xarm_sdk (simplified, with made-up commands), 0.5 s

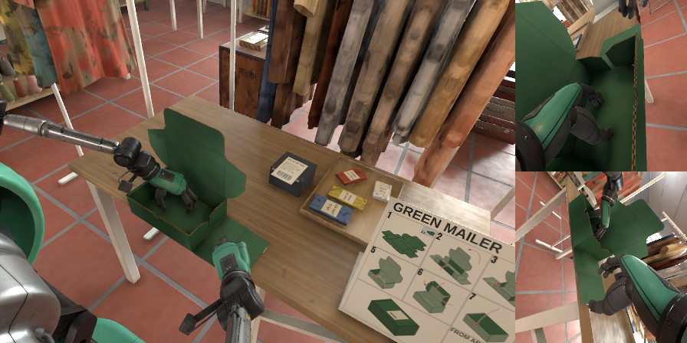R 361 -326 61, 48 5 -88, 51 80 32, 57, tips 15 11 125, 24 83 125, 6 83 125, -10 40 66, -22 39 60. L 455 -65 17, 0 0 -100, -51 86 0, 55, tips 15 -13 124, 23 -83 125, 6 -82 125, -10 -40 66, -21 -39 60. Base. Camera 26 -529 714, 68 32 -66, 49 -87 7
right.set_servo_cartesian([361.3, -326.0, 61.4, 159.9, 21.1, 140.1])
right.set_gripper_position(501)
right.move_thumb(14.9, 11.4, 124.8)
right.move_index(23.7, 82.8, 125.3)
right.move_middle(6.1, 83.1, 125.2)
right.move_ring(-9.9, 40.0, 66.2)
right.move_little(-21.6, 39.0, 59.6)
left.set_servo_cartesian([454.9, -65.3, 17.3, -179.9, 0.0, -149.6])
left.set_gripper_position(490)
left.move_thumb(15.5, -12.6, 124.5)
left.move_index(23.2, -83.4, 125.4)
left.move_middle(6.5, -82.5, 125.1)
left.move_ring(-10.0, -40.1, 66.0)
left.move_little(-21.4, -38.5, 59.9)
base.move(0.0, 0.0, 0.0)

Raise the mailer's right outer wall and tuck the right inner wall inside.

right.set_servo_cartesian([332.1, -333.9, 60.2, 157.5, 28.9, 152.8])
right.set_gripper_position(500)
right.move_thumb(15.0, 11.2, 124.8)
right.move_index(23.8, 82.3, 125.3)
right.move_middle(6.2, 82.8, 125.3)
right.move_ring(-10.0, 39.7, 66.3)
right.move_little(-20.9, 39.0, 59.8)
left.set_servo_cartesian([453.5, -58.9, 2.9, -180.0, 0.0, -149.9])
left.set_gripper_position(624)
left.move_thumb(9.5, 0.0, 124.0)
left.move_index(23.7, -83.2, 125.7)
left.move_middle(7.0, -86.2, 126.0)
left.move_ring(-10.0, -40.2, 65.9)
left.move_little(-21.1, -38.4, 59.9)
